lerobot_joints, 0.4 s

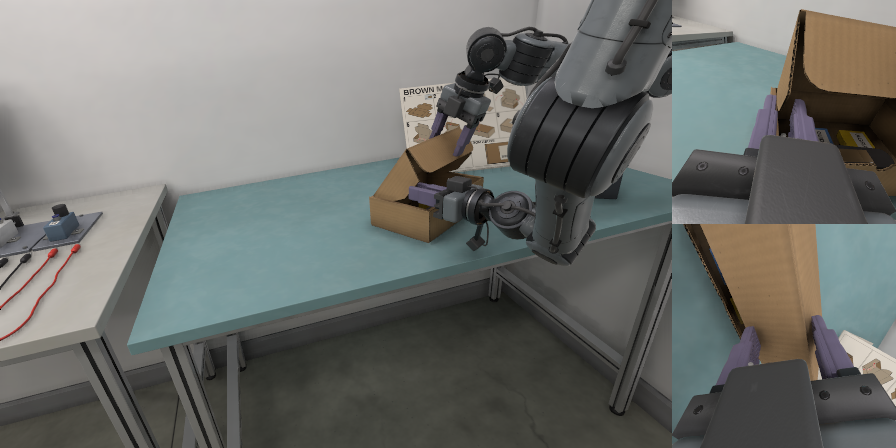R joints 7 17 -43 111 16 -90 -56, 445 -94 184, 38 -4 -93, 92 -9 38, 59. L joints 16 14 -97 65 79 -10 40, 436 50 114, 99 -15 -1, -15 -99 -3, 18. Torso joints 594. Base. Camera 61 707 408, 63 -65 -43, -75 -65 -10
{"right_j1.pos": 7.2, "right_j2.pos": 16.7, "right_j3.pos": -42.7, "right_j4.pos": 111.1, "right_j5.pos": 16.0, "right_j6.pos": -90.5, "right_j7.pos": -55.6, "right_grip.pos": 63, "left_j1.pos": 15.7, "left_j2.pos": 14.4, "left_j3.pos": -96.7, "left_j4.pos": 65.1, "left_j5.pos": 78.6, "left_j6.pos": -9.7, "left_j7.pos": 40.2, "left_grip.pos": 19, "t1.pos": 593.8, "forward.pos": 0.0, "left.pos": 0.0, "turn_left.pos": 0.0}

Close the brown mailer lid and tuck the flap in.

{"right_j1.pos": 6.9, "right_j2.pos": 16.1, "right_j3.pos": -42.0, "right_j4.pos": 111.0, "right_j5.pos": 15.8, "right_j6.pos": -90.7, "right_j7.pos": -56.2, "right_grip.pos": 62, "left_j1.pos": 22.3, "left_j2.pos": 35.6, "left_j3.pos": -97.8, "left_j4.pos": 98.8, "left_j5.pos": 58.0, "left_j6.pos": -28.6, "left_j7.pos": 28.5, "left_grip.pos": 19, "t1.pos": 593.5, "forward.pos": 0.0, "left.pos": 0.0, "turn_left.pos": 0.0}
